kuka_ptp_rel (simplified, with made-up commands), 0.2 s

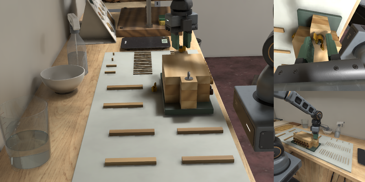R joints 24 -3 125 0 58 46, 358 -135 145, 0 0 -100, -94 -34 0, 30. Torso joints 512. Base. Camera 480 1206 557, 2 -92 -40, -100 -1 -3

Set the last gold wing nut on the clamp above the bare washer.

PTP_REL {A1 0.01, A2 -1.44, A3 -1.45, A4 0.00, A5 2.87, A6 -0.01}
